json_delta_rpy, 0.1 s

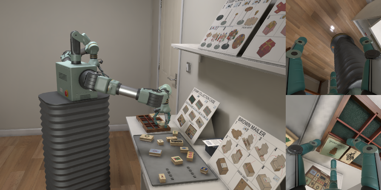R 521 -298 863, 1 1 -100, 35 94 1, 77, tips 0 -46 146, 41 24 147, -40 24 147. L 303 331 1114, 0 0 -100, 76 -65 0, 142, tips 0 82 147, 71 -41 147, -71 -41 147. Base. Camera -599 -1587 1507, 57 78 -25, 81 -58 2

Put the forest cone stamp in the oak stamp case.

{"right": {"position": {"x": 0.0, "y": 0.0, "z": 2.1}, "grip": 0.56}}
